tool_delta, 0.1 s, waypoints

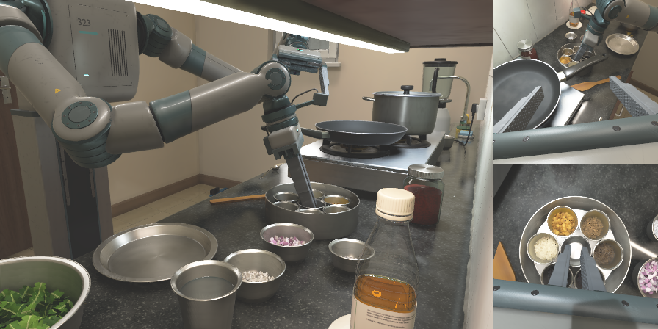R 129 263 684, 34 94 -8, -22 0 -97, 19. L 148 51 988, -3 61 -79, -98 -16 -8, 128. Camera 300, 0 26 97, 100 0 0

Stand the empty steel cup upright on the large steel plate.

R514500462500500500505 L500500501500500500500
